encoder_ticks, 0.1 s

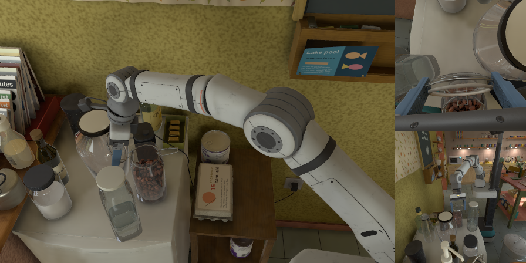R joints -66 51 57 12 60 -47, 330 696 1086, -8 26 -96, 95 31 0, 86. Torso joints 592. Camera -228 373 1803, 67 12 -73, 16 -99 -1
1300,2634,2695,2182,2733,1514,86,592

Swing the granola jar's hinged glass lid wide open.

1300,2634,2694,2182,2734,1515,100,592
